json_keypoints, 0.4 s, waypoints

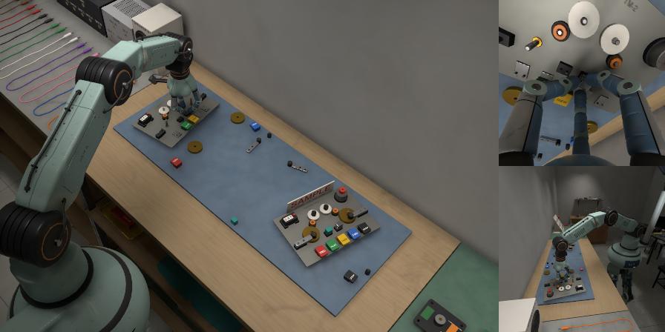R 248 -634 905, 0 -3 -100, 12 -99 3, 13, tips 0 -12 144, 15 6 145, -15 6 145. Base. Camera -726 116 2085, 43 -47 -77, -72 -69 2
{"arm": {"points": [248.1, -629.7, 1025.0, 246.1, -617.5, 904.5, 250.0, -650.1, 905.6], "thumb": [0.0, -11.9, 144.3], "index": [14.8, 5.5, 144.8], "middle": [-14.6, 5.8, 144.8]}, "base": [0.0, 0.0, 0.000]}

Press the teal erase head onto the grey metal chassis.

{"arm": {"points": [171.2, -592.7, 1055.0, 173.5, -578.5, 934.5, 168.7, -614.7, 935.6], "thumb": [0.0, -16.8, 145.3], "index": [14.6, 7.6, 145.8], "middle": [-14.5, 6.9, 145.8]}, "base": [-0.4, 0.0, 0.000]}
